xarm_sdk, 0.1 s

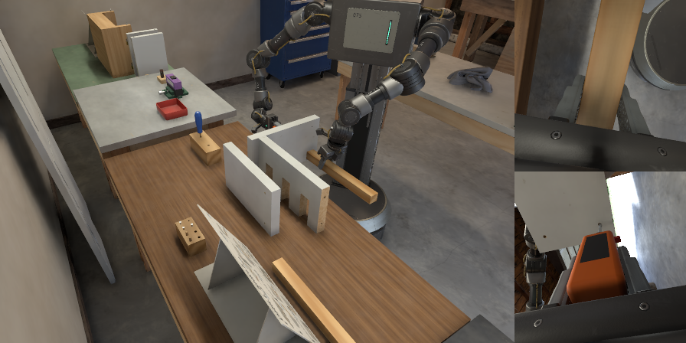R 343 -303 29, 55 83 0, 1 0 -100, 42. L 515 -37 32, -16 -28 -95, -85 53 -2, 38. Base. Camera 1802 258 937, -73 -35 -59, -43 90 -1
right.set_servo_cartesian([343.2, -303.1, 29.1, -89.9, -0.4, -33.5])
right.set_gripper_position(323)
left.set_servo_cartesian([514.7, -37.1, 32.5, -179.1, -18.6, -122.5])
left.set_gripper_position(292)
base.move(0.0, 0.0, 0.0)

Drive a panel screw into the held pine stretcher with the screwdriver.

right.set_servo_cartesian([350.0, -291.9, 31.0, -90.0, 0.1, -33.2])
right.set_gripper_position(246)
left.set_servo_cartesian([508.3, -47.6, 32.1, -178.7, -19.4, -122.9])
left.set_gripper_position(216)
base.move(0.1, 0.0, 0.0)
